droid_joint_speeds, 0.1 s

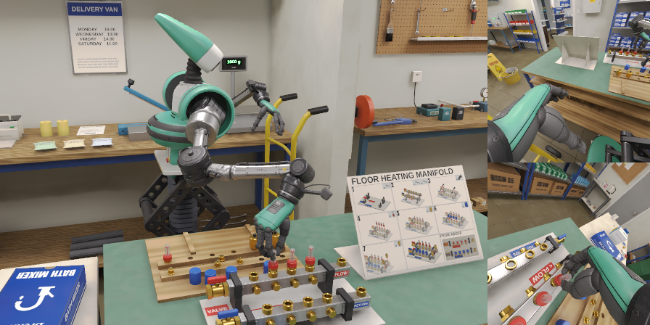R joints -45 57 69 79 31 -115 107, 70 -767 150, 0 0 -100, -94 -35 0, 8, tips 15 33 124, 24 57 125, 6 56 125, -10 42 57, -21 42 52. L joints 45 45 -33 129 89 -76 27, 336 22 263, -39 -38 -84, -66 75 -3, 96, tips 15 12 123, 21 -106 124, 4 -106 125, -13 -107 122, -28 -104 102. Torso joints 297. Base. Camera -313 -1709 724, 29 90 -31, 95 -30 1

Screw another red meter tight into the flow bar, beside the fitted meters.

[-0.29, -0.42, 0.25, 0.66, -0.06, 0.56, -0.93, 0.89, -0.002, -0.018, 0.006, -0.001, 0.012, 0.002, 0.000, 0.012, 0.003, 0.000, 0.000, 0.000, 0.000, 0.000, 0.000, -0.01, 0.01, 0.01, 0.00, 0.01, 0.00, -0.01, 0.00, 0.000, 0.000, 0.000, 0.000, 0.000, 0.000, 0.000, 0.000, 0.000, 0.000, 0.000, 0.000, 0.000, 0.000, 0.000, 0.000, 0.000, 0.000, 0.00]
